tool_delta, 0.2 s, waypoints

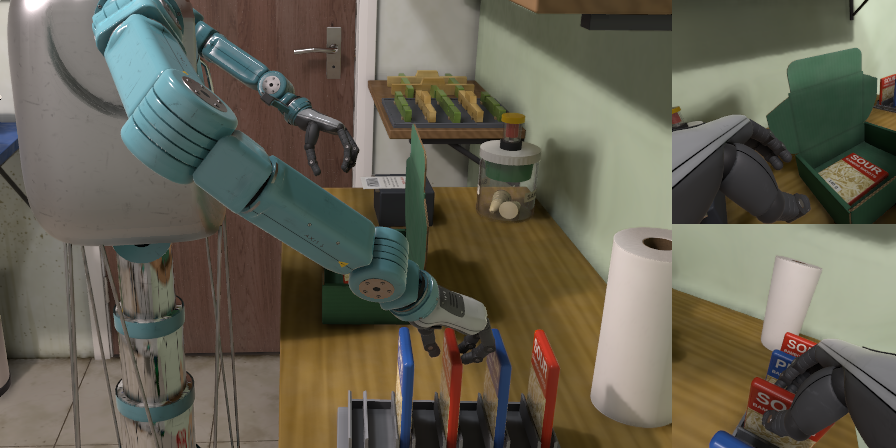R 162 566 977, 1 90 44, 100 0 -2, 24, tips 15 27 124, 21 64 125, 4 67 125. L -3 520 1636, 11 82 -55, -97 21 11, 44, tips 15 -17 125, 21 -76 125, 4 -76 125. Base. Camera 702, 0 37 93, 100 -1 0

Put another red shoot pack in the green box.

R497500503500500500493t500504500i500495500m500496500 L500500500t500500500i500500500m500500500
